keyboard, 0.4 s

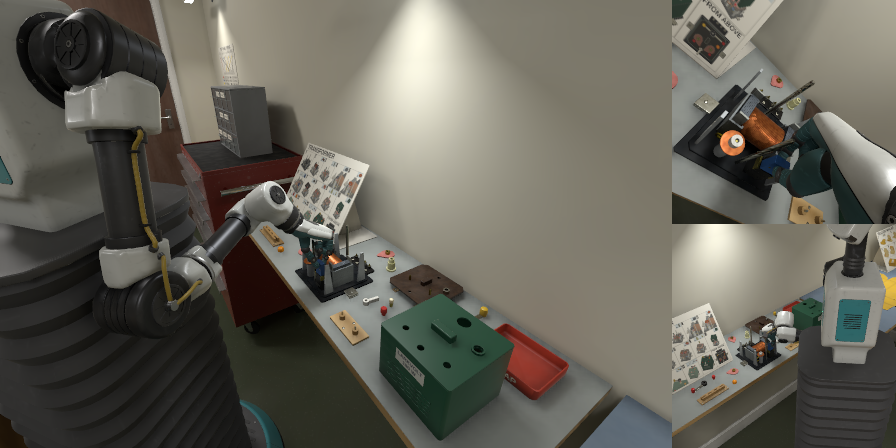R -54 446 680, 10 99 -11, 87 -4 49, 0, tips 14 37 124, 16 58 125, 7 45 63, -10 43 56, -22 41 51. Base. Camera 1333, -1 44 90, 100 3 0

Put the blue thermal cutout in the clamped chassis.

> f1 w2 thumb 2 0 -1
